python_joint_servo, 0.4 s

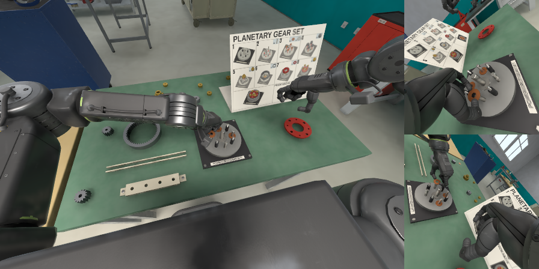R joints 89 106 -73 132 106 -65 -8, 353 -343 181, 1 0 -100, 82 58 0, 26, tips 14 13 90, 13 66 92, 5 37 62, -8 34 55, -18 33 49. L joints 90 17 -96 121 58 -60 53, 374 -106 75, 0 0 -100, -51 86 0, 12, tips 14 -22 91, 15 -55 92, 5 -38 53, -8 -36 47, -18 -36 43. Torso joints 643. Base. Head -13 57. Camera 121 -17 480, 53 -12 -84, -22 -98 0
right.servo_j([1.560, 1.847, -1.276, 2.308, 1.850, -1.133, -0.146])
right.gripper.move(0.026)
right.move_thumb(0.014, 0.013, 0.090)
right.move_index(0.013, 0.066, 0.092)
right.move_middle(0.005, 0.037, 0.062)
right.move_ring(-0.008, 0.034, 0.055)
right.move_little(-0.018, 0.033, 0.049)
left.servo_j([1.566, 0.303, -1.674, 2.104, 1.006, -1.043, 0.922])
left.gripper.move(0.012)
left.move_thumb(0.014, -0.022, 0.091)
left.move_index(0.015, -0.055, 0.092)
left.move_middle(0.005, -0.038, 0.053)
left.move_ring(-0.008, -0.036, 0.047)
left.move_little(-0.018, -0.036, 0.043)
torso.move(0.643)
base.move(0.000, 0.000, 0.000)
head.move(-0.218, 0.993)

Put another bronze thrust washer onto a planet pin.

right.move_middle(0.005, 0.037, 0.061)
left.servo_j([1.516, 0.350, -1.649, 2.060, 1.115, -0.943, 0.850])
left.gripper.move(0.000)
left.move_thumb(0.014, -0.026, 0.089)
left.move_index(0.016, -0.049, 0.089)
left.move_ring(-0.008, -0.035, 0.048)
head.move(-0.215, 0.992)
